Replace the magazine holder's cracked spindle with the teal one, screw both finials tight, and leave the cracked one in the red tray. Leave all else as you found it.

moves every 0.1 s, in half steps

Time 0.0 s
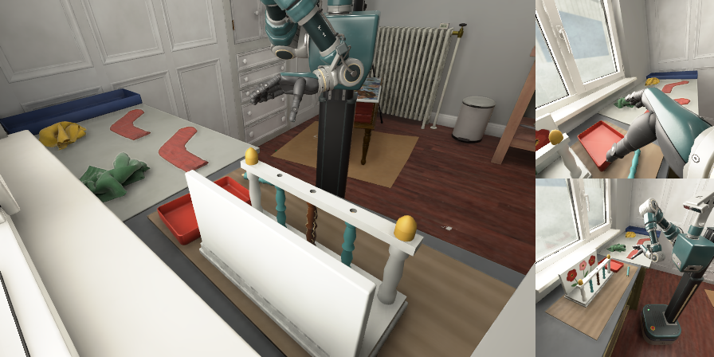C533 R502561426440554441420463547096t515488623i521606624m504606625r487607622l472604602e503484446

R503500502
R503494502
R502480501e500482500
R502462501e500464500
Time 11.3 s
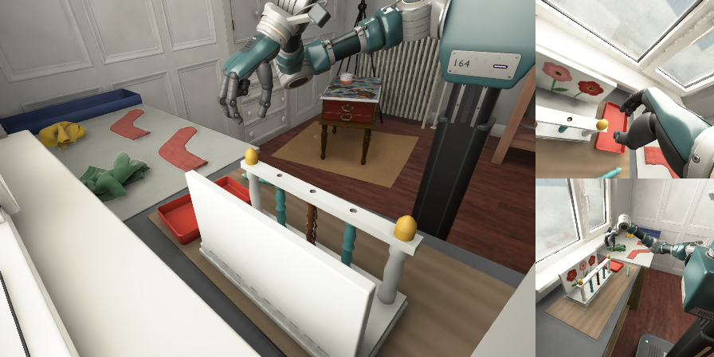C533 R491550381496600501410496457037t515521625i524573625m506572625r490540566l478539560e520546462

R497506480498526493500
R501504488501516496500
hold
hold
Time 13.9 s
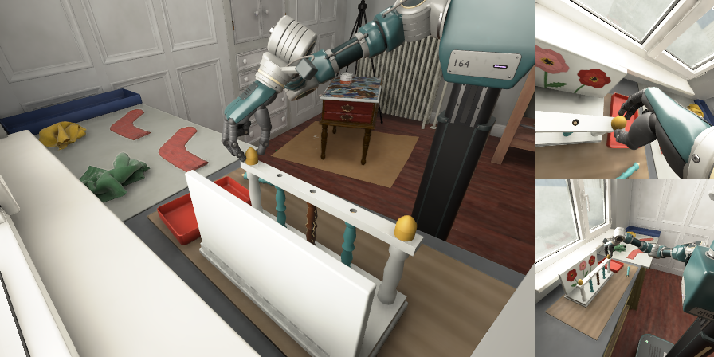C533 R489570379500600499405500467025t515524624i524564625m506563625r490540566l479539559e524555464

Ri500496500m500496500
Ri500501500m500496500
R504498501i500501500m500496500
Rt500504499i500497499m500499499
Rt501514497i499491498m500495497r500500498l500500498
Rt502524493i498487496m500490495r500500497
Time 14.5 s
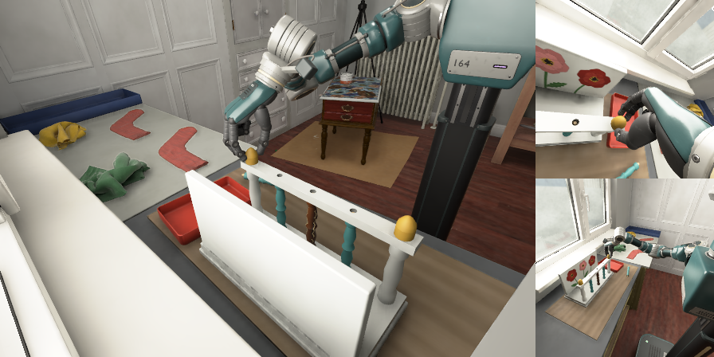C533 R489569379500600499405500467020t515526624i524562625m506560625r490540566l479539559e524555464

R504498501500494500500t502519495i498489497m500491496r500500497l500500497
R503498500500466500500i498488496r500500497
R503498500500438500500m499491496r500500497l501501498
R504498501499422502500r500500497l501501498
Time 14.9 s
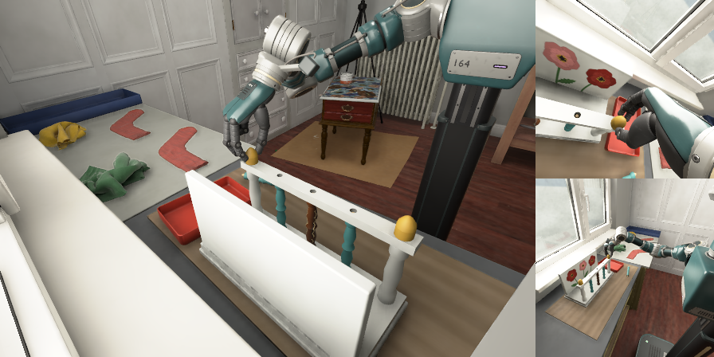C533 R489569379500600500415500448018t515528624i524562625m506560625r490540562l479540556e524554468

R504498501499418502500t502520494i498487496m499490496r500500497l500501498
R503498502499418502500t503523493i497485495m500489495l500500498
R503496502499422502500t503525491i497484494m500487494r500501497l500500498
R503496502499450502500i497483494l500501498
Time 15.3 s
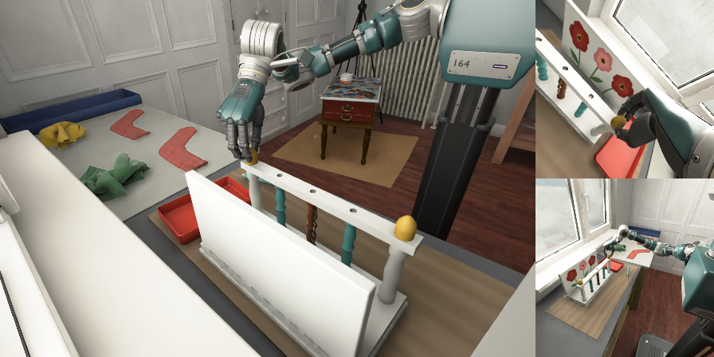C533 R489569379500600499456499410018t515529624i524563626m506560625r490540559l479540553e523552475

R503498502500480500500l500501498
Rr499501499
hold
hold
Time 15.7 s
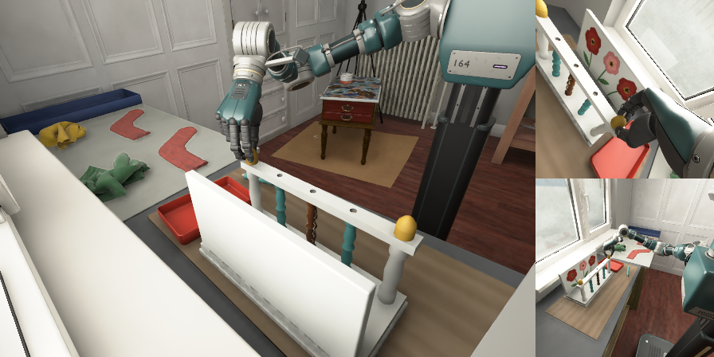C533 R489569379500600499464499407017t515529624i524563626m506560625r490541557l478541551e523551475

R504498501502462501500t502521493i497484494m499488494r500501499
R506498499502426501500t502519494
R504498501500406500500t502518494i497485495m499489495r500502499
R504498501500404500500t502517494i498485495m500490495
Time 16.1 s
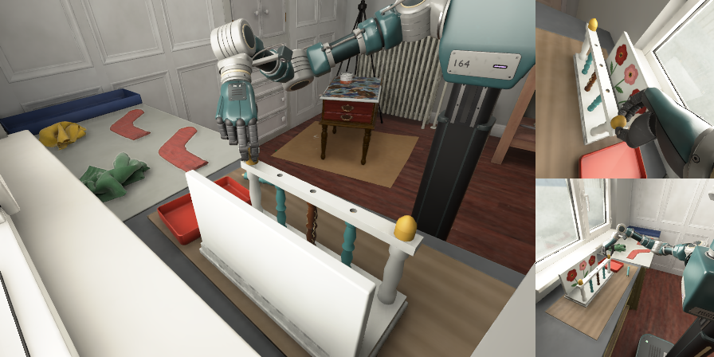C533 R489569379500600499513499401017t515529624i524563626m505559625r490543556l478541551e522550471

R503498502500404500500t501517495
R503498502502404501500m500491496
R502498504500404503500t501516495i497486495
R500498503499410502500t501512497i498490497m500493497
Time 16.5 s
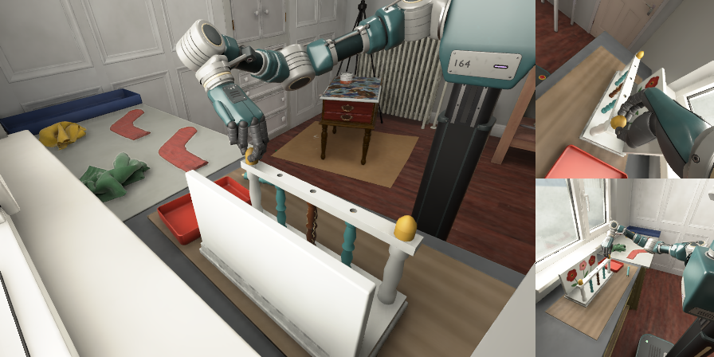C533 R489569379500600498572499431018t515529624i524563626m506560625r490543556l478541551e520545455

R500498503500444500500t501504499i499496499m500498499
Rt500499500i501500500m500501500
Rt499499500i500501500
Rt499498500i500501500m500501500
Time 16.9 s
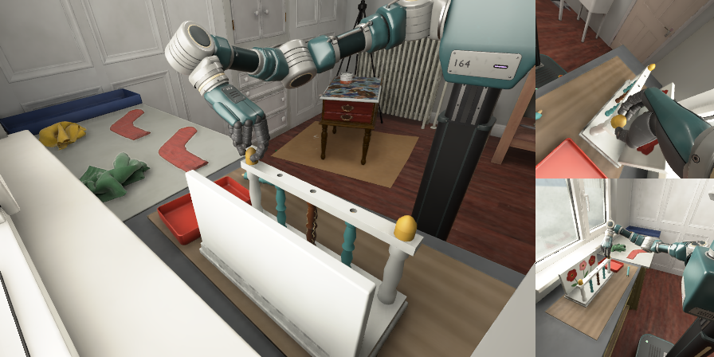C533 R489569379500600498582499443021t515528624i525566626m506562626r490543556l478541551e520541448

Rt500497500i500501499m500501499
Rt500495500i500505499m500506499r500499501l500499501
Rt500497500i499504499m500508499r500500503l500499504
R503498502502506501500t500499501m501507500r500499504l500499503
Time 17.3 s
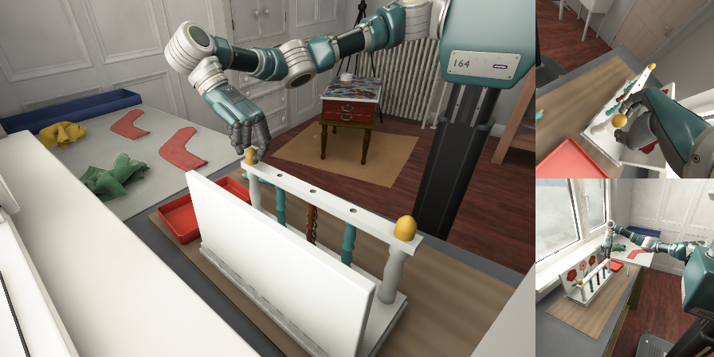C533 R489569379500600499582499443030t515524624i525570625m506568625r490543557l478541552e520541448

R506498502502542501500i499500500m501502501r500497505l501499506
R506498502502582501500i500499500m500499500r500498506
R506496505501604498500r500500504l501499504e507536600
R506496502498610499500i500499500m500499500r500500502
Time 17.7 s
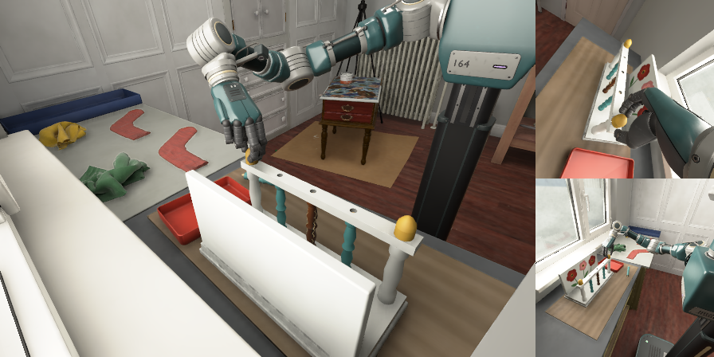C533 R489569380500600500538500408031t515524625i524570625m506569625r490541564l479539559e520547462

R506498499498612499500r500500502
R505498496498612499500
R505498496500612500500
R506500499500612500500
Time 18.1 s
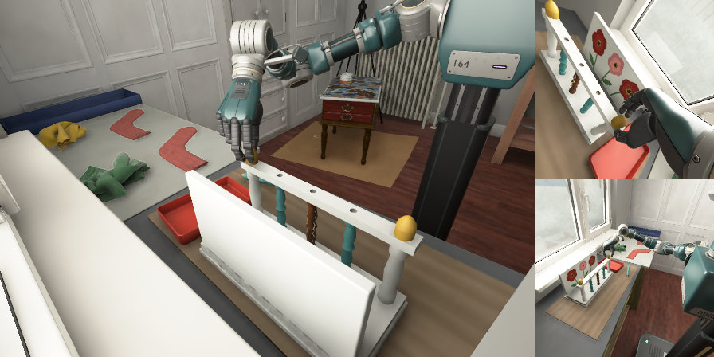C533 R490569379499600500462500408031t515524625i524569625m506569625r490541566l479539559e522549475

R506500499498612499500
R504500498498612499500t500504500i500497500m500497500
R501500498500612497500t500509500i500492500m500491500
R501500498501606498500t500503500i500498500m500499500
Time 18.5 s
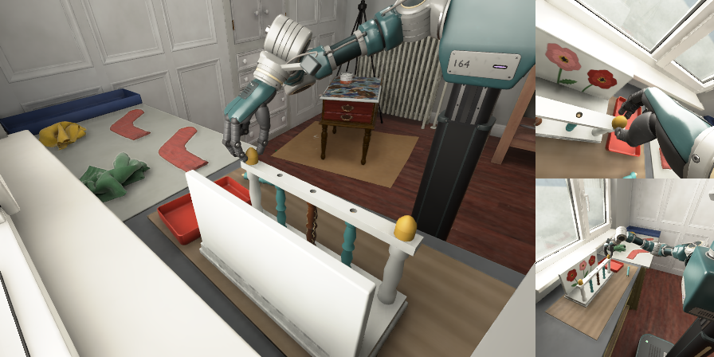C533 R490569379501600499408500462022t514528625i524565626m506564626r490541566l479539559e523552468

R503500500502568501500t501508498i499497499m500497499r500500499l500500499
R503500500502526501500t502516495i499495498m499495497r500500497l500500498
R502500501501502498500t503520493i499492497m499491496l501500497
R502498501501490498500i499493498r500500497
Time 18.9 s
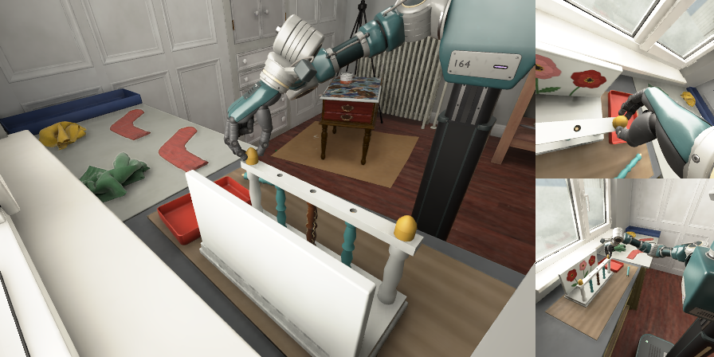C533 R490569379500600499402500480019t514530624i523564625m506564624r490540563l479539557e523554461

R500498500503454500500t502519494i499492498m500492497r500500497l501501497
R500498500502416501500
R500498503500394500500r500500497l500500498
R500496503500388500500l500500498
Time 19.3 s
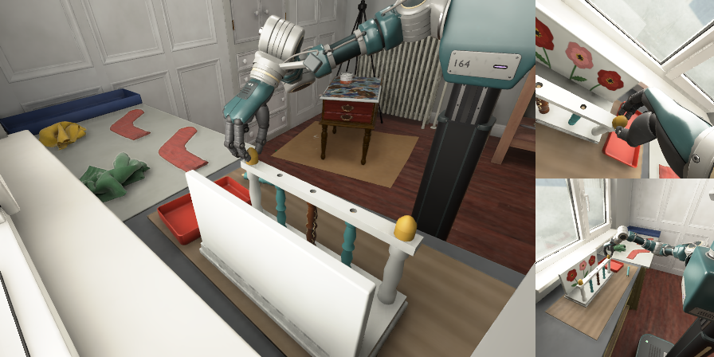C533 R490569379500600500429500430019t515530624i524564625m506563625r490540560l479540554e523552471

R500496500500386500500r500501497l500500498
R500496500497388500500
R500496500497388500500l500501498
R500496500497388500500t501519494i499491497r499501498
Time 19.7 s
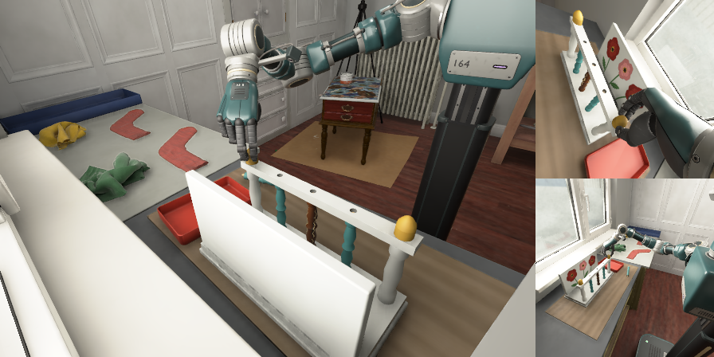C533 R490569379500600500499500400019t515530624i524564625m506563625r490541557l479540552e522549474

R500496500497388500500
R500496500497388500500
R501498498500386500500
R501498498500394500500t500514496i498493498m500494498r500501500l500501500
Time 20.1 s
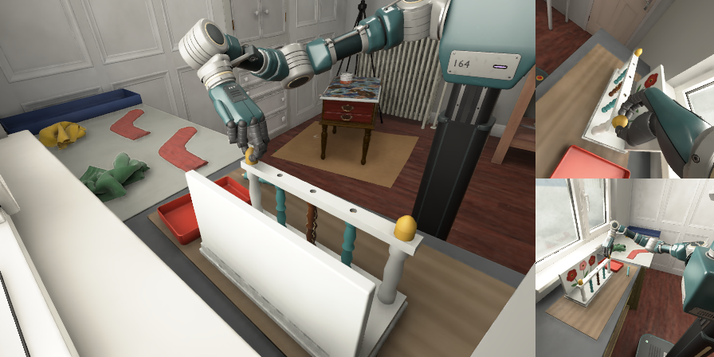C533 R490569379499600500570500428018t515531624i524564625m506564625r490542556l478541551e520544457

R501496498498432499500t500504499i499497499m500498499
Rt500499500i500501500m500501500r500499500l500499500
Rt499499500r500499500l500499500
Rt499498500i500501500m500502500
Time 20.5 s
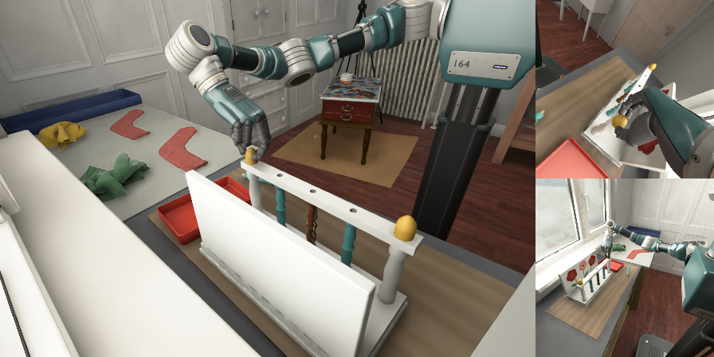C533 R489569379500600499582500443022t516529624i524567625m506566625r490541556l478541551e519540449

Rt499497500i500501500m500502500
Ri500502500m500503500
R506498499500506500500t500498500m500501500
R504498501500542500500
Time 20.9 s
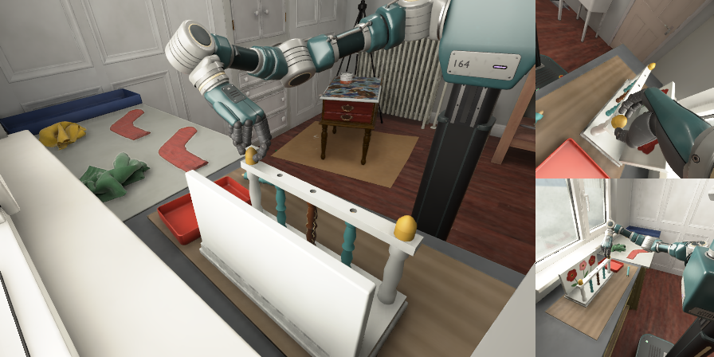C533 R489569379500600499582500442027t515527624i524568625m506568625r490541556l478541551e519540449

R504498501500582500500t500498500m500501500r500499504l501500503
R504498505500606500500l501499503
R506498502500610500500i499500500r500499507l501499506
R506498499500612500500e512514584
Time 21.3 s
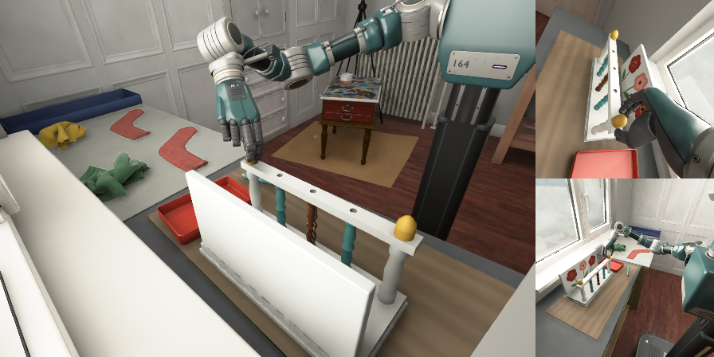C533 R490569379500600500520500402029t515525624i524569625m506569625r490540562l478539556e521548467

R505498496500612500500r500500504
R504498498498612499500r500500502l500500502
R504500498498612499500r500500502l500500502
R504500498498612499500
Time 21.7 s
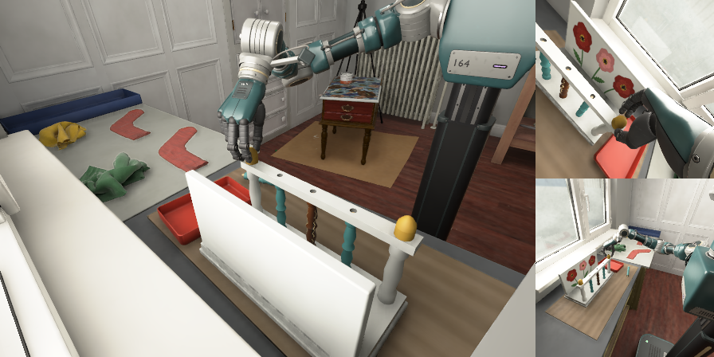C533 R490569379500600500444500417029t515525624i523569625m506569625r490540565l478539559e522549476

R503500500500612500500t500502500i500498500m500498500
R503500500500612500500t500508500i500492500m500492500
R503500500500606500500t500501500i500499500m500499500
R504498498501568498500t501507498i500498499m500498499r500500499l501500499
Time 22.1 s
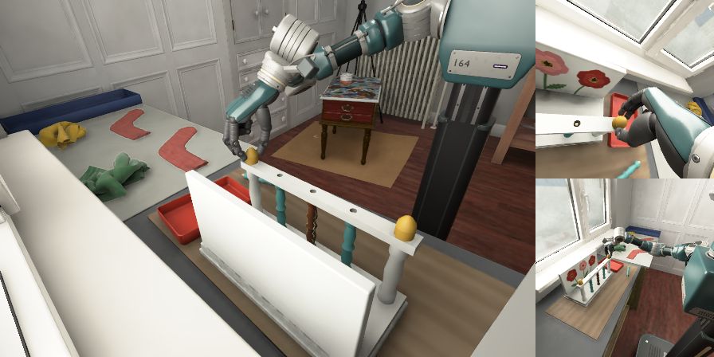C533 R490569379500600499403499477024t514527624i524565625m506565625r490540566l478539559e523552464

Rt502514496i499497498m500497498r500500497l501500497
R500500503503502500500t502519494i499493498m500493497
R500500503500490500500t502517495r500500497l501500497
R500498503500454500500t502518495i499493499m499492498r500500497l501500498
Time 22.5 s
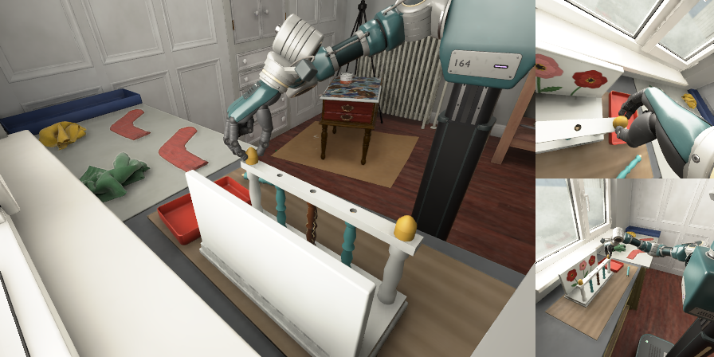C533 R490569379500600499403500476019t515530624i523563624m506564624r490540562l479539556e523552462

R500498503502416501500l500500498
R500498503502392501500r500500497l500500498
R500498500500388500500t500518494l500500498
R500498500500388500500i499493497r500501497l500501498
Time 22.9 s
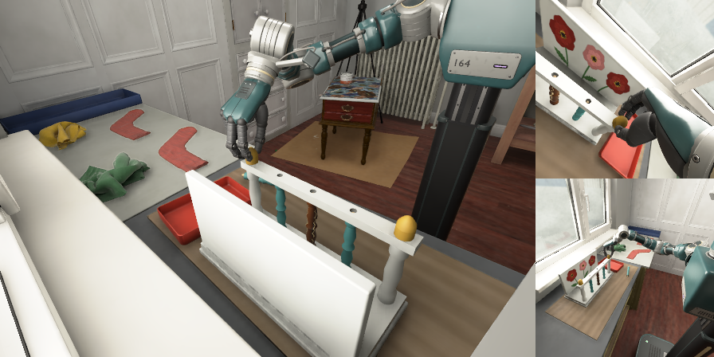C533 R490569379500600500444500417018t517530624i523563625m505563625r490540559l479540553e522550474

R499498502499388502500t499518494l500501498
R499498502497388500500
R498498499498388499500t498517494r500501499l500501499
R498498499498388499500
